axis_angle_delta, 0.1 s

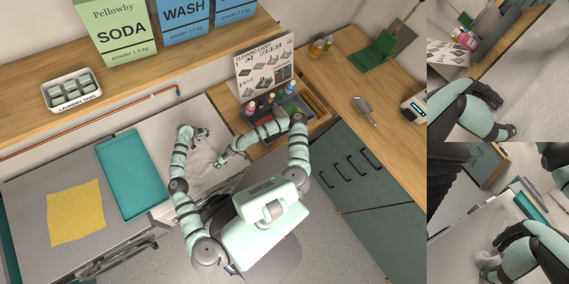R 374 -96 19, 1 7 -100, 9 99 7, 37, tips 13 14 104, 18 64 105, 4 64 105. L 569 -110 14, 0 -3 -100, 4 100 -3, 37, tips 13 -15 104, 18 -64 105, 3 -64 105. Base. Camera 133 211 1234, 29 -27 -92, -60 -80 4

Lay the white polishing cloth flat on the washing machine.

right position: 0.0 0.0 0.6; rotation: 0.99 -0.16 0.00 2.6; gripper: 3.7; thumb: 0.0 0.0 0.0; index: 0.0 0.0 0.0; middle: 0.0 0.0 0.0
left position: 0.0 0.0 0.0; gripper: 3.7; thumb: 0.0 0.0 0.0; index: 0.0 0.0 0.0; middle: 0.0 0.0 0.0
base: 0.0 0.0 0.0
